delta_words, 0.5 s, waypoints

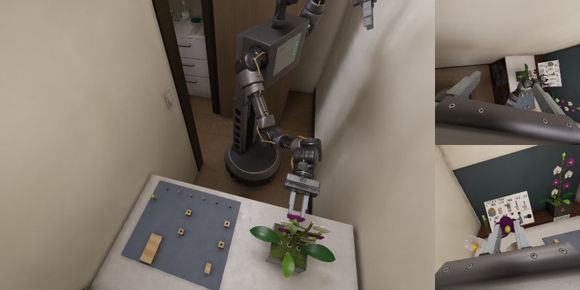R 217 684 227, -34 17 -93, -94 1 34, 27. L 530 365 800, 17 77 -62, -58 -43 -69, 110. Base. Camera 1096, -5 80 60, 100 6 0

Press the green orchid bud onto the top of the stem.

R right 5 up 6 away 30 L right 0 tipaway 0 B500500500
